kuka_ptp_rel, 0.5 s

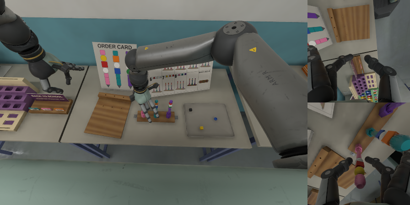R joints 91 -5 -114 80 -67 5 -44, 480 76 134, -2 0 -100, -77 -63 1, 30, tips 0 -25 145, 23 102 130, 0 23 146, -23 99 132. L joints 132 65 -127 117 -84 15 120, 446 377 334, 0 -1 -100, -95 30 0, 27, tips 0 23 144, 23 -100 131, 0 -22 146, -23 -102 129. Torso joints 849. Base. Head 2 59. Camera 124 5 761, 52 2 -86, 4 -100 0

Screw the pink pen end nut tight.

R: PTP_REL {A1 3.50, A2 1.30, A3 2.77, A4 3.01, A5 -2.75, A6 1.99, A7 1.34}
L: GRIP(27.3)
